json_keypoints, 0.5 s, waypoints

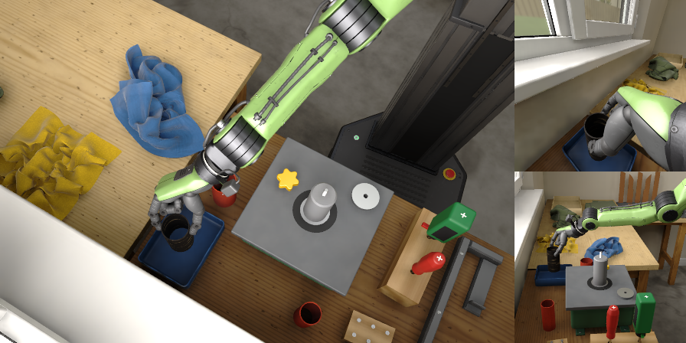R 640 -488 941, 52 15 -84, 28 -96 0, 31, tips 15 16 124, 15 78 125, 6 45 63, -10 43 56. Base. Camera 798 -294 1775, -36 -11 -93, -39 92 4
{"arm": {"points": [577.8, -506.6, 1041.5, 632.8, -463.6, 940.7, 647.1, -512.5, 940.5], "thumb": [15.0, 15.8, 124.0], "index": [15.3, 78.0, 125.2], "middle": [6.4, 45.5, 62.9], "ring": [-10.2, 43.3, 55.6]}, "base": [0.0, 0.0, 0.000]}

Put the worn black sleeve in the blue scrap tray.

{"arm": {"points": [578.1, -510.9, 997.4, 634.1, -473.3, 896.6, 645.5, -507.2, 896.6], "thumb": [16.7, 34.0, 121.0], "index": [16.9, 60.7, 122.4], "middle": [6.4, 45.5, 62.8], "ring": [-10.2, 43.4, 55.7]}, "base": [-0.1, 0.0, 0.000]}
